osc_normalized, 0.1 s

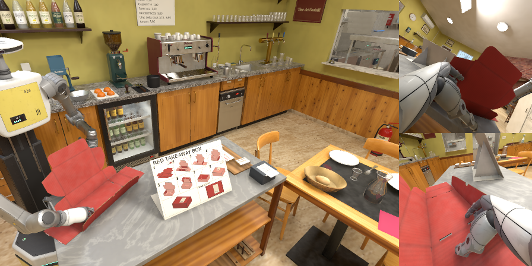R 604 -143 819, -47 44 -76, 72 70 -4, 50, tips 11 4 134, 18 92 136, 7 47 79, -11 44 70. L 393 94 913, 33 -93 -17, -88 -24 -42, 74, tips 9 11 133, 17 -112 134, 7 -47 80, -11 -44 71. Base. Camera 1434 -615 1723, -36 79 -49, 90 43 3

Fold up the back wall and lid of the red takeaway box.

[0.000, 0.000, 0.000, 0.000, 0.000, 0.000, 0.01, 0.000, 0.000, 0.000, 0.000, 0.000, 0.000, 0.000, 0.000, 0.000, 0.000, 0.000, 0.000, 0.112, -0.002, 0.016, 0.011, 0.006, 0.008, -0.45, 0.000, 0.000, 0.000, 0.000, 0.000, 0.000, 0.000, 0.000, 0.000, 0.000, 0.000, 0.000, 0.000, 0.000, 0.000]
